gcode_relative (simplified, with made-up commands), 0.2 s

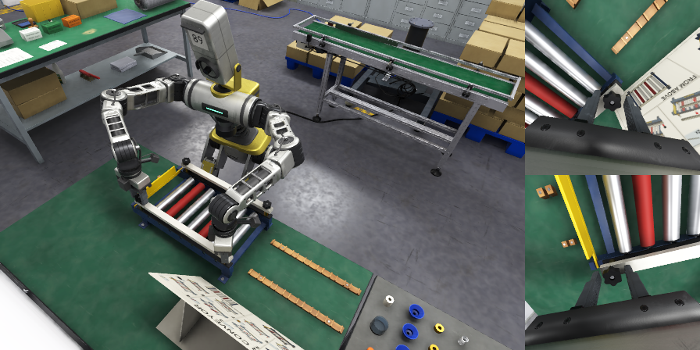R 524 -53 139, 1 0 -100, 15 99 0, 42. L 573 315 140, 0 -1 -100, 91 41 0, 42. Base. Camera 1010 601 997, -65 -27 -71, -43 90 5

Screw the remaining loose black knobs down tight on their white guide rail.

T1 G91 G1 X0.2 Y-0.3 Z0.2 A-0.2 B0.4 C24.1 S42.4
T2 G91 G1 X0.2 Y0.4 Z-0.4 A-0.1 B0.0 C23.8 S42.0
